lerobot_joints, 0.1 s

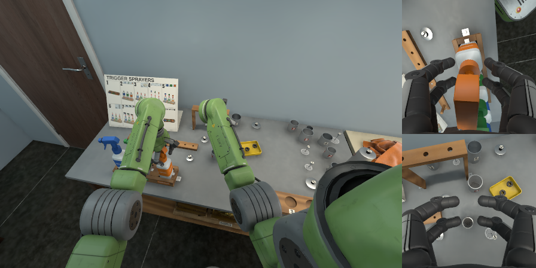R joints 5 -13 85 32 131 92 -79, 621 -339 201, 41 -40 -82, -70 -71 0, 25, tips 18 -21 131, 18 21 131, -18 21 131, -18 -21 131. L joints -26 26 56 19 43 -125 21, 580 -46 173, 1 0 -100, -66 75 -1, 46, tips 20 31 146, 18 -30 146, -18 -29 146, -18 32 146. Torso joints 760. Base. Head -22 48. Camera 107 -31 805, 62 -25 -74, -37 -93 0
{"right_j1.pos": 5.2, "right_j2.pos": -13.0, "right_j3.pos": 85.4, "right_j4.pos": 32.5, "right_j5.pos": 130.6, "right_j6.pos": 92.3, "right_j7.pos": -78.7, "right_grip.pos": 20, "right_thumb_x.pos": 18.4, "right_thumb_y.pos": -20.7, "right_thumb_z.pos": 130.6, "right_index_x.pos": 18.4, "right_index_y.pos": 20.7, "right_index_z.pos": 130.7, "right_middle_x.pos": -18.4, "right_middle_y.pos": 20.7, "right_middle_z.pos": 130.8, "right_ring_x.pos": -18.4, "right_ring_y.pos": -20.9, "right_ring_z.pos": 130.7, "left_j1.pos": -26.2, "left_j2.pos": 25.6, "left_j3.pos": 55.7, "left_j4.pos": 19.5, "left_j5.pos": 43.1, "left_j6.pos": -124.5, "left_j7.pos": 21.4, "left_grip.pos": 36, "left_thumb_x.pos": 20.0, "left_thumb_y.pos": 31.2, "left_thumb_z.pos": 145.9, "left_index_x.pos": 18.4, "left_index_y.pos": -30.4, "left_index_z.pos": 146.0, "left_middle_x.pos": -18.4, "left_middle_y.pos": -28.6, "left_middle_z.pos": 145.7, "left_ring_x.pos": -18.4, "left_ring_y.pos": 31.6, "left_ring_z.pos": 145.9, "t1.pos": 759.6, "forward.pos": 0.0, "left.pos": 0.0, "turn_left.pos": 0.0, "pan.pos": -21.9, "tilt.pos": 47.8}

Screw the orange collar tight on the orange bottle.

{"right_j1.pos": 5.1, "right_j2.pos": -12.9, "right_j3.pos": 85.3, "right_j4.pos": 32.4, "right_j5.pos": 130.6, "right_j6.pos": 92.2, "right_j7.pos": -78.7, "right_grip.pos": 20, "right_thumb_x.pos": 18.4, "right_thumb_y.pos": -21.0, "right_thumb_z.pos": 130.6, "right_index_x.pos": 18.4, "right_index_y.pos": 20.8, "right_index_z.pos": 130.6, "right_middle_x.pos": -18.4, "right_middle_y.pos": 21.1, "right_middle_z.pos": 130.8, "right_ring_x.pos": -18.4, "right_ring_y.pos": -21.0, "right_ring_z.pos": 130.9, "left_j1.pos": -26.3, "left_j2.pos": 27.0, "left_j3.pos": 59.5, "left_j4.pos": 16.8, "left_j5.pos": 45.7, "left_j6.pos": -128.7, "left_j7.pos": 24.2, "left_grip.pos": 48, "left_thumb_x.pos": 18.7, "left_thumb_y.pos": 38.7, "left_thumb_z.pos": 146.7, "left_index_x.pos": 18.4, "left_index_y.pos": -39.1, "left_index_z.pos": 146.9, "left_middle_x.pos": -18.4, "left_middle_y.pos": -38.3, "left_middle_z.pos": 146.5, "left_ring_x.pos": -18.4, "left_ring_y.pos": 38.8, "left_ring_z.pos": 146.9, "t1.pos": 759.7, "forward.pos": 0.1, "left.pos": 0.0, "turn_left.pos": 0.0, "pan.pos": -21.8, "tilt.pos": 47.8}
